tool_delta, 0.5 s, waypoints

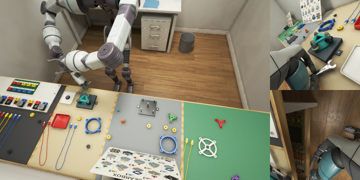R -574 972 773, 79 6 -62, -5 100 4, 23, tips 21 36 153, 30 80 155, 6 80 154. L -459 966 624, 3 100 -2, -80 3 60, 0, tips 24 -44 134, 27 -70 136, 9 -56 78. Base. Camera 984, -4 85 52, 100 4 0

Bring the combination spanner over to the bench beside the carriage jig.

R500500500500500500501t500500500i500500500m500500500 L502500509500500500501t501491494i501507497m500500500 B500500500
